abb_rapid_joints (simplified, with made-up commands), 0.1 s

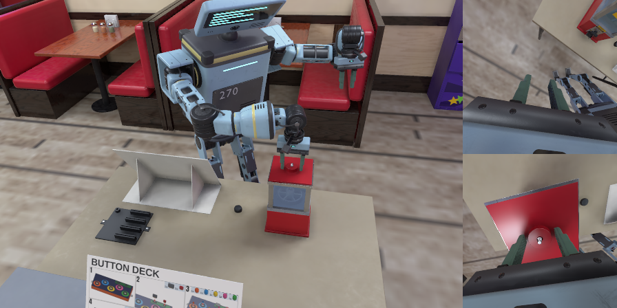R joints 95 13 -81 71 82 -95 101, 539 -53 281, -1 0 -100, -70 -72 0, 58. L joints 74 68 -30 119 94 -115 21, 377 370 429, 15 -8 -99, -43 -90 1, 36. Torso joints 500. Base. Camera 1305 -739 1074, -71 40 -58, 52 85 -5
T_ROB_R: MoveAbsJ [95.2,12.5,-81.4,70.5,82.0,-94.5,101.3], v10, fine, tool0;
T_ROB_R: g_MoveTo 57.6;
T_ROB_L: MoveAbsJ [73.5,67.9,-30.3,119.2,93.6,-114.5,20.9], v10, fine, tool0;
T_ROB_L: g_MoveTo 35.6;
Set_torso [500.3];
Set_base [0.0,0.0,0.0];

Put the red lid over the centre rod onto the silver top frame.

T_ROB_R: MoveAbsJ [95.3,12.5,-81.3,70.5,82.1,-94.6,101.3], v10, fine, tool0;
T_ROB_R: g_MoveTo 60.4;
Set_base [0.0,0.1,0.0];
